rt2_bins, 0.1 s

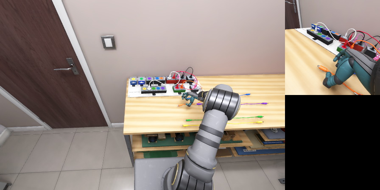R 512 -150 33, -11 49 -87, 98 22 0, 25, tips 13 14 90, 13 65 92, 5 37 62. Base. Camera 19 155 645, 68 -3 -73, -4 -100 0

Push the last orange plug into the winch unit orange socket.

0 128 130 123 128 128 128 191 129 132 128 129 124 128 128 128 128 128 128 128
